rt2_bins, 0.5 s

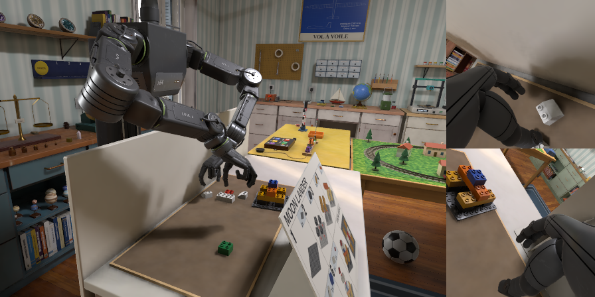R 440 -150 150, 0 0 -100, 92 39 0, 56, tips 13 4 104, 20 74 105, 6 74 105, -9 34 55, -18 33 50. L 292 2 77, 1 -1 -100, 55 84 0, 56, tips 12 -5 104, 20 -73 106, 6 -74 105, -8 -34 56, -18 -33 50. Base. Camera 643 -920 481, -30 91 -27, 95 32 3

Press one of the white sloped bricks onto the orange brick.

0 128 128 128 128 128 128 76 128 128 128 128 128 128 128 128 128 128 128 128 128 128 128 124 128 124 129 128 127 81 128 126 128 128 128 128 128 129 128 128 128 128 128 128 128 128 128 128
